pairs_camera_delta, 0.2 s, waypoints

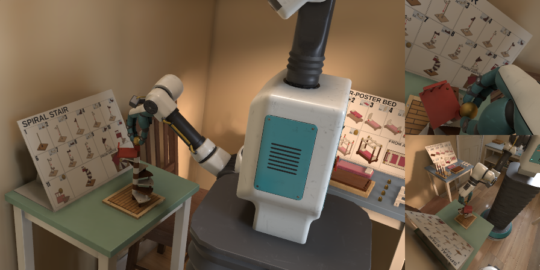R -202 12 1448, -12 90 41, -67 -38 63, 18, tips 15 30 124, 24 62 125, 6 63 125, -10 41 57, -22 41 51. Base. Camera 872, 10 -90 -42

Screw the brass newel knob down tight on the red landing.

position x=-1 y=+1 z=-1 rotation rx=-2.6 ry=+23.9 rz=+10.0 grip=-15 thumb thumb_x=+2 thumb_y=+12 thumb_z=-4 index index_x=-1 index_y=-7 index_z=-2 middle middle_x=+0 middle_y=-6 middle_z=-3 ring ring_x=+0 ring_y=+0 ring_z=+0 little little_x=+0 little_y=+1 little_z=+0 | base forward=+0 left=+0 turn_left=+0.0
